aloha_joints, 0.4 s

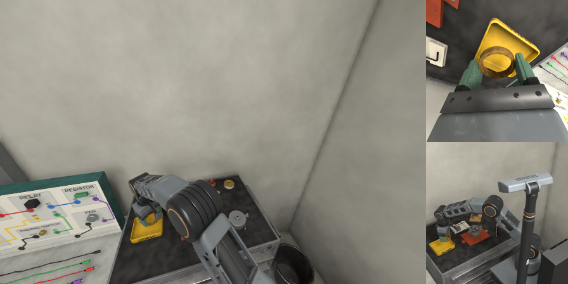R joints -35 39 79 0 63 -9, 503 306 86, -1 0 -100, -68 73 0, 65. Torso joints 575. Base. Camera 29 144 673, 86 -23 -46, -25 -97 0
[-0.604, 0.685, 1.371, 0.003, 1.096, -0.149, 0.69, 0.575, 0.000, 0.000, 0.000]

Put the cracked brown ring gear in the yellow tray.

[-0.641, 0.780, 1.275, 0.000, 1.092, 0.031, 0.58, 0.575, 0.000, 0.000, 0.000]
